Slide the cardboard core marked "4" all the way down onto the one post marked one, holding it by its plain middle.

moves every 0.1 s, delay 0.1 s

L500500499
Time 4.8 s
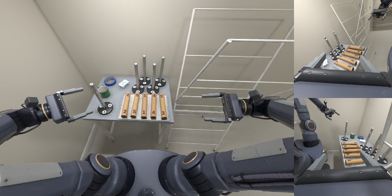C552 R568601315408533522517483597110e581536255 L431594320575527561549538422110e431533239

R500500499 B500500496
B500501485
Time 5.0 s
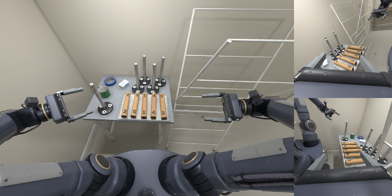C552 R568602316408533522517483597110e581536255 L431594320575527561549538422110e431533239

R500499499 B500502471
B499504457
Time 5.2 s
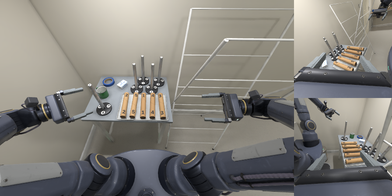C552 R568602315408533522517483597110e580536256 L431594320575527561549538422110e432533238

B499505446
B500505436
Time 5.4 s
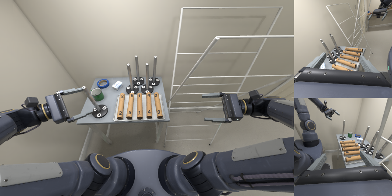C552 R568601315408533522517483597110e580536256 L431594320575527561549538422110e432533238

B500505431
B499505428
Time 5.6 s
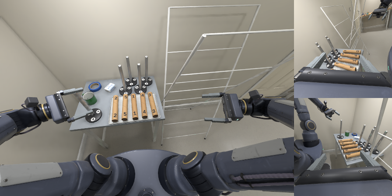C552 R568601315408533522517483597110e580536257 L431594320575527561549538422110e432533237

B499505430
L500499499 B500506431
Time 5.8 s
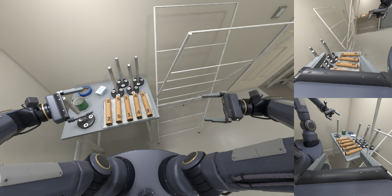C552 R568601315408533522517483597110e580536257 L431594320575527561549538422110e432533237

B500505440
B499504447
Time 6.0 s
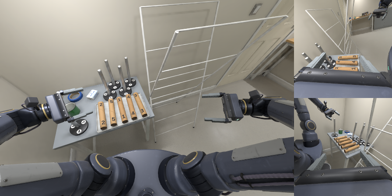C552 R568601315408533522517483597110e580536257 L431594320575527561549538422110e432533237

B499503461
B500502474
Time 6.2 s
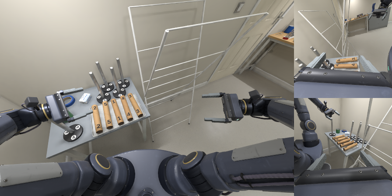C552 R568601315408533522517483597110e580536256 L431594320575527561549538422110e432533238

B500501488
hold
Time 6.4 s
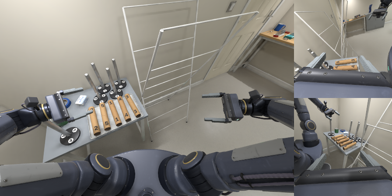C552 R568601315408533522517483597110e581536255 L431594320575527561549538422110e432533239

hold
hold
L503502503498498500460
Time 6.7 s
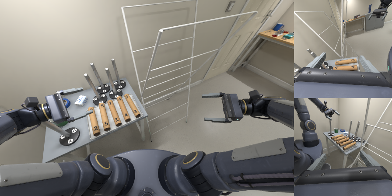C552 R568601315408533522517483597110e581536255 L431594320575527561549538422110e432533239

L508506507496495501460
L515512512494492502460
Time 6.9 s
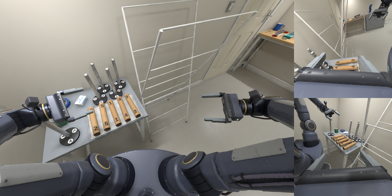C552 R568601315408533522517483597110e581536255 L431594321574528561550537422110e432533239

L520517518490488503462
L524523522487483503500
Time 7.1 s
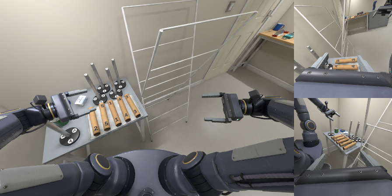C552 R568601315408533522517483597110e581536255 L435597324570532564554534424086e433533237

L526527524485479502500
L526529524484477501500
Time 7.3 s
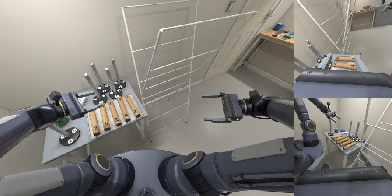C552 R568601315408533522517483597110e580536255 L440602329561539568563529427070e436533234

L523529522485477501500
L519530519486476500500
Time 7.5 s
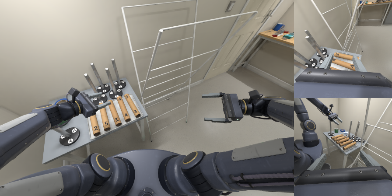C552 R568601315408533522517483597110e580536255 L446608334549549572574521436062e436534232

L516530518487476499500
L515531515487476498500
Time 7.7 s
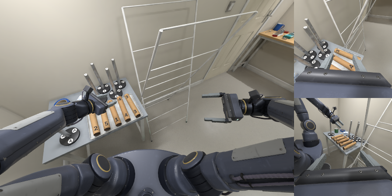C552 R568601315408533522517483597110e580536255 L450615339536556574584515448062e433534234

L513532514487475497500
L511533513489474497500
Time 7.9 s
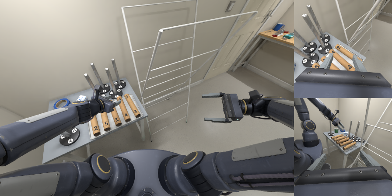C552 R568601315408533522517483597110e580536255 L453622343524563574592509463062e426534241

L508530513491474497500
L506532510492474497500e483519572
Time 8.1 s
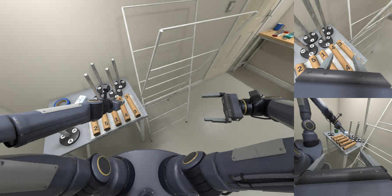C552 R568601315408533522517483597110e580536255 L456629345511569571598504480062e419536254

L503532508493474498500
L501531506495475498500
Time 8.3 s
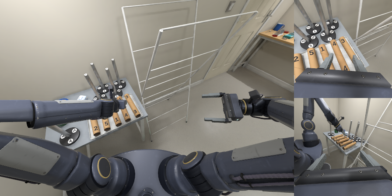C552 R568601315408533522517483597110e580536254 L457636348499574567600501500062e414540270

L499529504497477499500
L498522502499482500500
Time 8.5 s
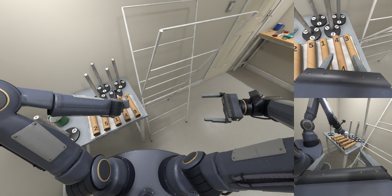C552 R568602315408533522517483597110e580536254 L458643349488577563598500519062e415546284

L498517501499485500500
L497512501500490500500
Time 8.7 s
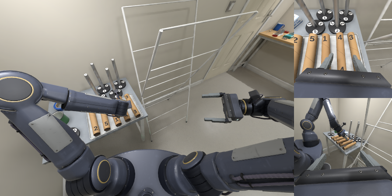C552 R568602315408533522517483597110e580536254 L457649350479577560594500533062e417550293

L498507500500494500500
L499503499
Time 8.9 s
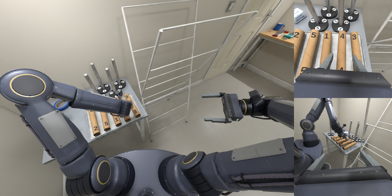C552 R568602315408533522517483597110e580536254 L457652350474578557591500541062e418552298

hold
hold
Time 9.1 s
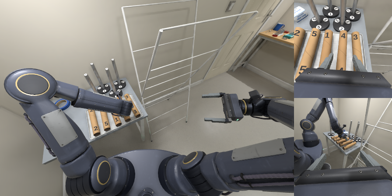C552 R568601315408533522517483597110e580536254 L457652351473578557590500543062e419553299

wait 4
L500499499
hold
hold
L498503502
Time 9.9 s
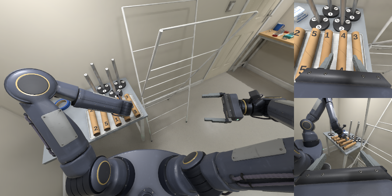C552 R568601315408533522517483597110e580536254 L457652350473578557590500543062e419553299

L495508506
L493516511
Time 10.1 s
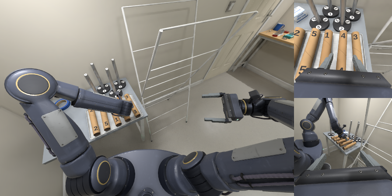C552 R568601315408533522517483597110e580536254 L457653351473578557590500543062e419553300

L492523513
L492526513
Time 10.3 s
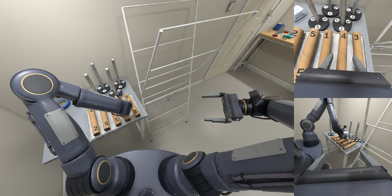C552 R568601315408533522517483597110e580536254 L455656353473578557590500543062e418556302

L494525511
L496522508
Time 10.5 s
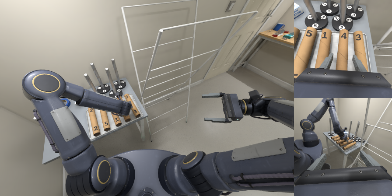C552 R568602315408533522517483597110e580536254 L454662356473578557590500543062e418560306

L497517504500500500490
L498512502
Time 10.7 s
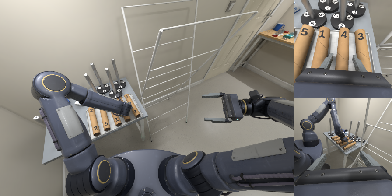C552 R568601315408533522517483597110e580536254 L453667358473578557590500543062e418564310

L498507500
L499502500
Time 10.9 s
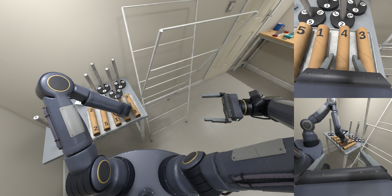C552 R568601315408533522517483597110e580536254 L452670359473578556590500543053e418566312

hold
L500499499500500500486
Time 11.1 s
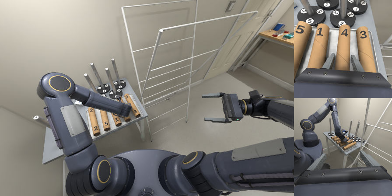C552 R568601315408533522517483597110e580536254 L452671359473578557590500543052e418567312

hold
hold
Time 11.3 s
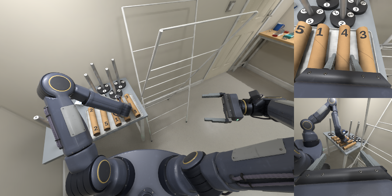C552 R568601315408533522517483597110e580536254 L452671359473578556590500543042e418567312

hold
L500500499501500500496
hold
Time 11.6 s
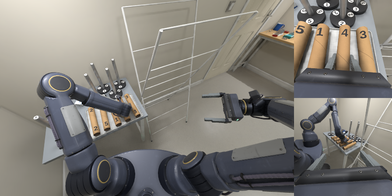C552 R568601315408533522517483597110e580536254 L452671359473578556590500543041e418567312

hold
L499493499
